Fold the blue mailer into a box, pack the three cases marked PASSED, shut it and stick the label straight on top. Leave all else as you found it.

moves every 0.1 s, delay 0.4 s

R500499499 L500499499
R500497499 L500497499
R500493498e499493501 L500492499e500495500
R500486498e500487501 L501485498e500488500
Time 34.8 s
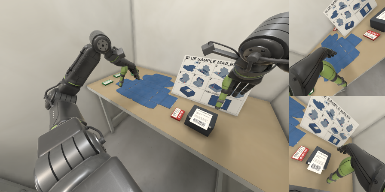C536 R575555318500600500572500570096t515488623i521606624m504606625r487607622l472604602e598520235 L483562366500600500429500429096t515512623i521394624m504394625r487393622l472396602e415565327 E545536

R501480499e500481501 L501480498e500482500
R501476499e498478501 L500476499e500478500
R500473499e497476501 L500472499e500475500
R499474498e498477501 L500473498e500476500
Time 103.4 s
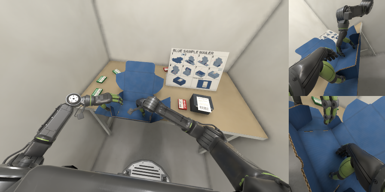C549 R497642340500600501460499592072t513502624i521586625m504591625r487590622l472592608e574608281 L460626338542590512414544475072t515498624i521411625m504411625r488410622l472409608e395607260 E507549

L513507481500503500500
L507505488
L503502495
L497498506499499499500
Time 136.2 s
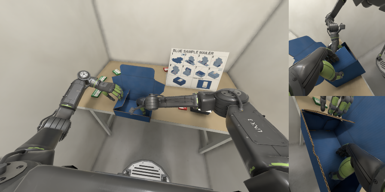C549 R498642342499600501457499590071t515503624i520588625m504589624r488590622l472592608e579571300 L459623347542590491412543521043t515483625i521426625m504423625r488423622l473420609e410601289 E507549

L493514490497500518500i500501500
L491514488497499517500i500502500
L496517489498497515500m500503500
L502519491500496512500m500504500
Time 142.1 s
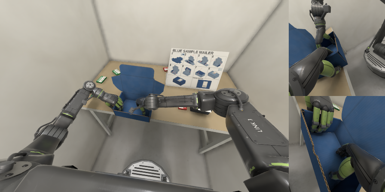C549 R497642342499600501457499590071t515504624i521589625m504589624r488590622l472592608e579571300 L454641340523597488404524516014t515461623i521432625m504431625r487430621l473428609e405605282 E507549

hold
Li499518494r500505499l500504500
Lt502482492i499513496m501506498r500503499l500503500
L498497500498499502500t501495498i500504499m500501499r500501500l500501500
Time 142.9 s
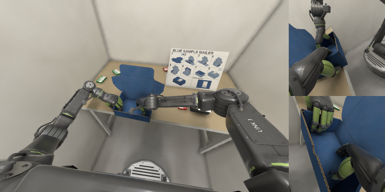C549 R497642342499600501457499590071t515504624i521589625m504589624r488590622l472592608e579571300 L454641340521597488404523517014t515461623i520433625m504431625r488431621l472429609e406604282 E507549

L503503499503499508500m500501500r500501500l500503500
L502501500502499504500m500504500r500504500
Li500502500m500505500
Li500503500r500504500
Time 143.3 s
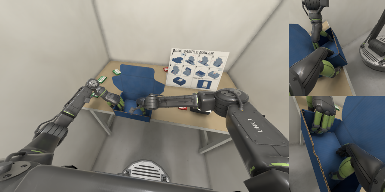C549 R498642342499600501457499590071t515503624i520589625m504589624r488590622l472592608e579571300 L454641340504599490401506516019t515464623i521430625m504428625r488428621l472426609e406603284 E507549

L500500500m500504499
Lt500506501i500505500m500501500r500501500l500505500
Lt500505501i500501500l500506500
Lt501492498i499507498m501504499r500502499
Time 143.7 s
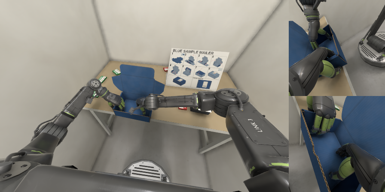C549 R498642342499600501457499590071t515503624i521589625m504589624r488590622l472592608e579571300 L455642340501600492401502515018t515465623i521432625m504431625r488430622l472429609e405603283 E507549

Lt503477492i499513496m501507498r500504499l500502500
L498500500500500499500t504470487i499517494m501509497r500505499l500502500
L497500500499500497500l501503500
L498499501499500495500i499516495m500509497r500504499
L499497500499500493500t503478490r500503499l500504499
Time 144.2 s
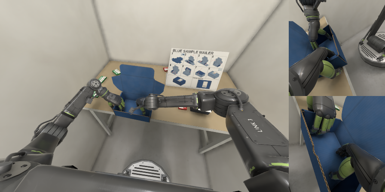C549 R497642342499600501457499590071t515504624i521589625m504589624r488590622l472592608e579571300 L455642340501600491401502515017t515465623i521434625m504432625r488431621l472433609e405603283 E507549

L500496500499500491500l500504499
L499496501499499491500t503478489i500513495m500506498
L497495501499499490500t504476489r500501500
L496495501498498490500i500512496l500502500
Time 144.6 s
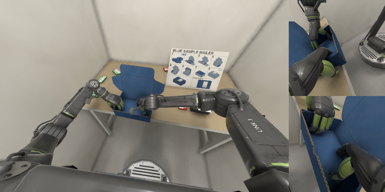C549 R498642342499600501457499590071t515503624i520588625m504589624r488590622l472592608e580571300 L454642340506599490401507516004t515458621i520439624m504438624r487436621l473435609e405604282 E507549

L496495502498498491500t504475488i500511496m500503499r500501500
L496496502499497493500t504473487i500510496
Lr500501500
Lr500501500
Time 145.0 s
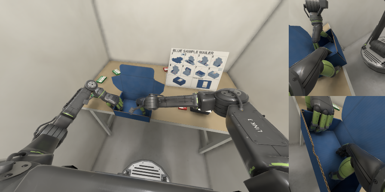C549 R497642341499600501457499590071t515503624i521589625m504589624r488590622l472592608e579571300 L454642340516598488403518518004t515460622i520441624m504440623r487437620l472435609e405604282 E507549

Li500509496
Lr500501500
hold
Lt504475488i500508497m500502499l500502500
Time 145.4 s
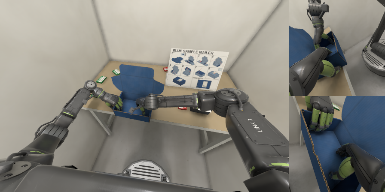C549 R497642341499600501457499590071t515504624i521589625m504589624r488590622l472592608e579571300 L454641340519597487404521519004t515461623i521442624m504440623r487439620l472434609e406604283 E507549

L496496502496496496500t503478490i500507498m500501500
L497496502493497498500t503480491i499505498l500502500
L498497503490498501500t503482492i499505498m500500499l500502500
L499497504487498503500t503483493i499504498m500500499l499502500
L501499504485498504500t503482493i500507498m500502499
L502501504484499505500t503483494i500507498l498503500
L501503504484500505500t503483494i500506499
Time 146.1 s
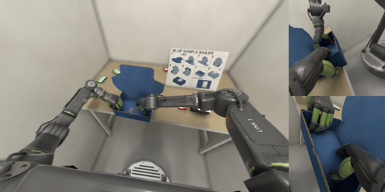C549 R497642342499600501457499590071t515504624i521589625m504589624r488590622l472592608e579571300 L454641340518597484404521519005t514461623i521441624m504440624r487439620l473433609e407604284 E507549

L501505504484500504500m500501500r500500501l498503500
L501507504483500503500t503482493e519485521
L501510503484499503500t502482493i500507497m500502500l501502500e519485521
L500511503486498503500r500501500l501502500e518490516
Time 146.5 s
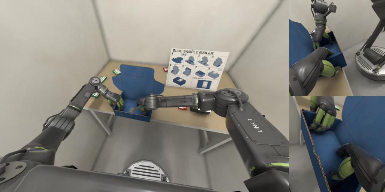C549 R498642342500600501457499590071t515504624i521589625m504589624r488590622l472592608e579571301 L454640340510593466403516518005t515461623i521441624m504440623r487439620l472434609e414600294 E507549

L500513502r500502500
Lt502482493
hold
Lr500502500
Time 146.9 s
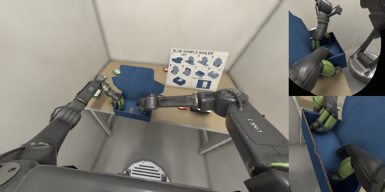C548 R498642343500600501457499590070t514505624i521590625m503591624r488590622l472592608e579571302 L455640342506589454403516519005t515462624i521442625m504441624r487439621l472436609e419595301 E507549

hold
R500501503500500500500
Lr500502499
R500502503
L499512499488497504500i499508497m500502499
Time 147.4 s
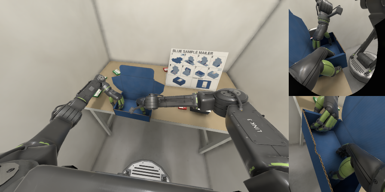C548 R498642343500600501457499590070t515506624i521590625m503591624r488590622l472592608e579571302 L455639343506589455403517519005t516462624i521442624m504442624r487442621l473437609e418595302 E507549

R500502501499500500500 Lt500482493
R500501502500500500500
hold
hold
hold
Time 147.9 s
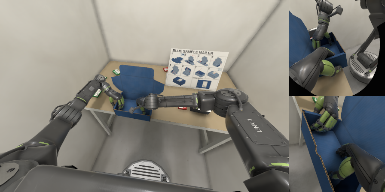C549 R498642343500600501457499590069t514505624i521589625m504590625r488590622l472592608e579571301 L455639342506589455403517519005t517461624i521441624m504441624r487442621l473437609e418595301 E507549

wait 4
Lt500486494i500507498r500501500
Rt501499500i500501500r500501500 Lt500495498i500503499m500501500
Rt501497500i500502500m500502500r500502500l500501500 Lt500501500i500499500m500499500r500499500l500499500
Ri500503500r500503500l500502499 Lt500503500i500497500m500497500r500497500l500497500
Rt500496500m500503500r500502500 L499513499t500504500i500495500m500495500r500496500l500496500
Lt499518500i500484501m500486501r500489500l500489501
Lt499532499i500473501m500473501r500475500l498473499
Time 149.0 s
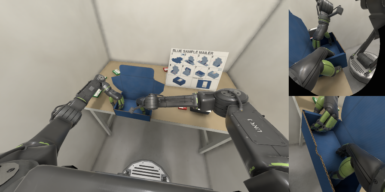C549 R498642342500600502457498590069t515505624i521590625m504589625r488590622l472592608e579571301 L455639342506589454403517519007t517463624i521441625m504441624r487442621l473437609e418595301 E507549

Lt499533500i500471501m500476502r500469500l500465493
Lt499522500i500481500m500482501r500476500l501472492
Rm500501500 Lm500490500l502482491
Ll502488492
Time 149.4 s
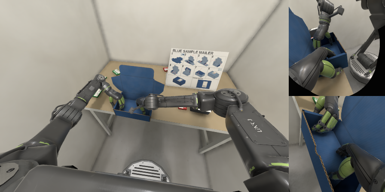C549 R498642342500600502457498590075t515502624i521592625m504591625r488592622l473590609e579571301 L455639342507589454403517518026t516473624i521430625m504432625r487435621l472429610e418595301 E507549

Ll501494496
Rt500500501 Ll502499498
R501498501498501499500 Ll502503502
R501495500498504499500 L497511496491499504500l501505503
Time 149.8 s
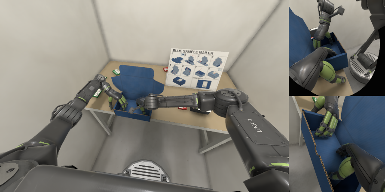C549 R498642342500600502457498590075t515501624i521592625m504592625r488592622l473590609e579571301 L455639342507588454403517518078t515500625i521406626m504407626r487406622l473393600e418595301 E507549

R498490502501508500500 L497507496494498504500l501506504
R494485505504512501500 L498501495498497504500l500507504
R490487505506515501500 L499491494503497503500l501507504
R488493502508516500500 L499479494508497502500l501507503
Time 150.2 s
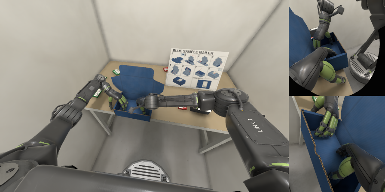C549 R498641342501600500460500592076t515501625i521592625m504592625r488592622l473590609e579570301 L455639342507589454403516518079t515501625i521406626m504407626r487406622l474393600e418595300 E507549

R486497500509516501500e474508503 L500466494513497502500l500506503
R487498501509516501500 L500459495515497502500
R488499502508517501500 L497464497514494501500l499501501
R488499503508517501500e470517497 L493476500510490501500l499500501
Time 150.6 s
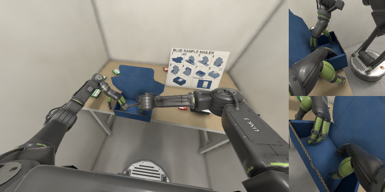C549 R495636343500600508479492598076t515501625i521592625m504592625r488592622l473590609e573572300 L454635340505593463402512516079t515501625i521406626m504407626r487406622l474401605e411596293 E507549

R487499504509516500500e470522494 L489486504507486500500l499501501
R488499504508515500500e471524491 L487492506504483500500l499501500
R493499508506511500500e479520491 L485495506503482500500
R499499515504507500500e488515492 L485495506504481500500
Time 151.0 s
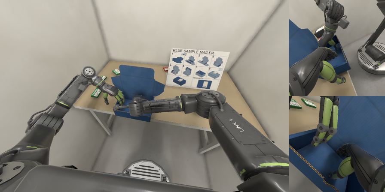C549 R489636345502598520504480598076t515501625i521592625m504592625r488592622l473590609e561577301 L453621340505598483401507509079t515501625i521406626m504406626r487406622l473404606e401594287 E507549

R504500524e495514493 L486496506504481500500l500499500
R507499532e498512494 L486496506504481500500
R509500536501499500500 L486496506503482500500
R508499538 L486496506503482500500
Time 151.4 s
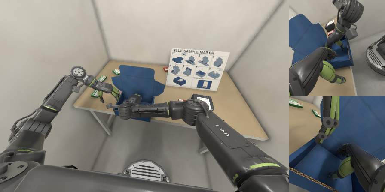C549 R486636350507596528521471594075t515501625i521592625m504592625r488592622l473590609e553585297 L447619344509599491402507483079t515501625i521406626m504406626r487406622l472405607e394593280 E507549

R508498539501498501500 L486495506504482499500e486492482
R508499539m500499500 L485495506504481500500
R509499538 L486495505504481500500
R507497534500499500500e482487503 L487496505504482500500
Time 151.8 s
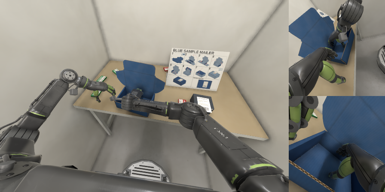C549 R489636365507596528521471593075t515501625i521592625m504592625r488592622l473590609e551587297 L440617347511599498410509457079t515501625i521406626m504406626r487406622l472405607e388591273 E507549

R504489517m500501500e493486504 L489497505503485500500
R501478498e506489505 L492497503502489500500
R499465487e514487506 L496497501
R499456483e514484507
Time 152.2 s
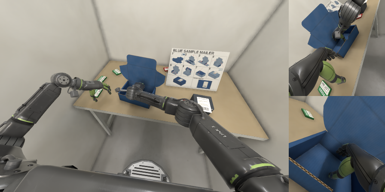C549 R492636381506596528519471594075t515501625i521592625m504591625r488592622l473590609e545583298 L434616351510599507426513434079t515501625i521406626m504406626r487406622l472405607e383588265 E507549

R499460485e510485506
R499470488e506488504
R499484493
hold
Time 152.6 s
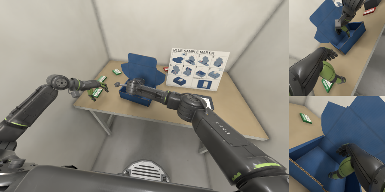C549 R492623378506596529519471594075t515501625i521592625m504592625r488592622l473590609e550577300 L431615352509599510432514428079t515501625i521406626m504406626r487406622l472405607e381587263 E507549

hold
R501498499
hold
hold
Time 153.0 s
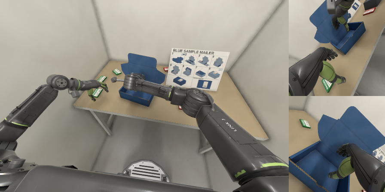C549 R491615376506596529519471594075t515501625i521592625m504592625r488592622l473590609e552574302 L432615352510599510432514428079t515501625i521406626m504406626r487406622l472405607e381587263 E507549

R501499498 L501498498
R502498497 L501497497500499500500
R502498497 L501497497
hold
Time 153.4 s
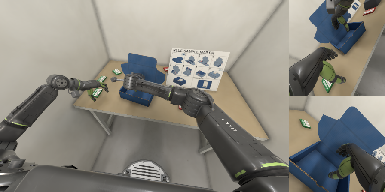C549 R491615376506596528519471594075t515501625i521592625m504592625r488592622l473590609e552574302 L432615352510599510432514428079t515501625i521406626m504406626r487406622l472405607e381587263 E507549

hold
R509499495t500498499i500502500m500502500r500502500l499505498 L503499498500497500500
R518498490499499500500 L507499498500493500500
R532498483498499501500 L513498497500487501500
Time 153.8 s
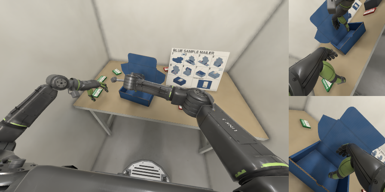C549 R491614375506596529519471594075t515501625i521592625m504592625r488592622l473590609e553574302 L432615351510599510433514427079t515501625i521406626m504406626r487406622l472405607e381586263 E507549

R543498477498499501500e548502496 L518497496500481501500
R551499473497499500500e555500492 L521497496500477500500
R554498472497498500500e557500487 L522497497500476500500
R554499471496498501500e557500482 L520497497500476500500
